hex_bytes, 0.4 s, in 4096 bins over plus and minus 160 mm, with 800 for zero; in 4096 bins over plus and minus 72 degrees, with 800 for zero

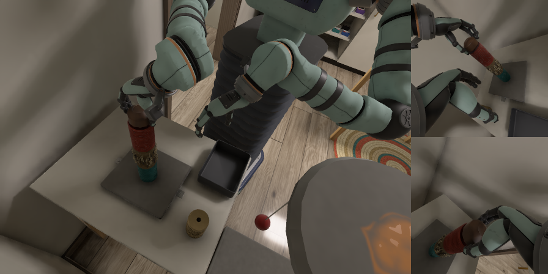R -94 364 321, 0 100 0, -86 0 51, 56, tips 13 5 104, 18 73 105, 3 73 105. L 80 399 337, 0 100 0, 89 0 46, 70, tips 13 2 105, 18 -81 105, 4 -80 105. Base. Camera 672, 12 79 60, 99 -15 0

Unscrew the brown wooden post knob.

7FD7FC8067FF8017DE6F08008488008007C28008007C2800800800800800800800212800800800800800800800800800800800800
